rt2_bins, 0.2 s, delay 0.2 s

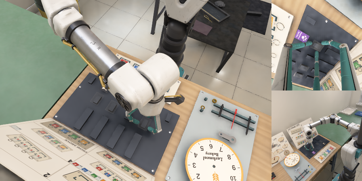R 510 100 21, 0 0 -100, 100 5 0, 41, tips 0 -27 199, 24 13 200, -23 13 200. Camera 739 167 644, -45 -23 -87, -51 86 4

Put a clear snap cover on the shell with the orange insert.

0 128 128 128 128 128 128 233 128 129 127 126 127 126 132 126 126
